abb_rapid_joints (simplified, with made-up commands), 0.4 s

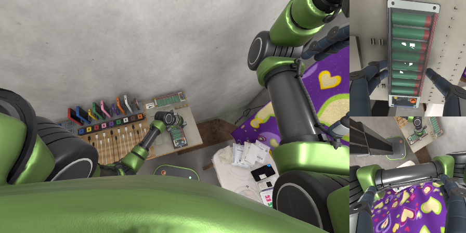R joints -3 76 130 -2 114 2, 271 -207 1622, 0 0 -100, 100 0 0, 126, tips 0 -75 146, 12 74 147, -12 74 147. L joints -19 -8 91 33 -56 122, 414 56 889, 0 0 -100, 43 -90 0, 73, tips 0 45 145, 12 -46 147, -12 -46 147. Torso joints 832. Base. Head 10 66. Camera 92 10 1814, 40 7 -91, 17 -99 0
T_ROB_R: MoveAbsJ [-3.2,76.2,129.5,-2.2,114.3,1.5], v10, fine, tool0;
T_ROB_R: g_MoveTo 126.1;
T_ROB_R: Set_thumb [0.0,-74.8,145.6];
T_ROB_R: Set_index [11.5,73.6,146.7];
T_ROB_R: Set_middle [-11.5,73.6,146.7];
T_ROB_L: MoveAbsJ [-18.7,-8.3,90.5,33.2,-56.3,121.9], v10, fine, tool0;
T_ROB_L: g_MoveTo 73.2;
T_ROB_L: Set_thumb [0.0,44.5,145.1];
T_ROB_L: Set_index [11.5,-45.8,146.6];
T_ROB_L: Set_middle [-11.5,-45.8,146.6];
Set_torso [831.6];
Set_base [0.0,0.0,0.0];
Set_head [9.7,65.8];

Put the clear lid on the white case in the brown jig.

T_ROB_L: MoveAbsJ [-18.6,-8.6,91.5,32.9,-57.1,122.4], v10, fine, tool0;
T_ROB_L: g_MoveTo 73.4;
T_ROB_L: Set_thumb [0.0,45.6,145.1];
T_ROB_L: Set_index [11.5,-46.9,146.6];
T_ROB_L: Set_middle [-11.5,-46.8,146.6];
Set_base [0.1,0.0,0.0];
Set_head [9.6,65.7];
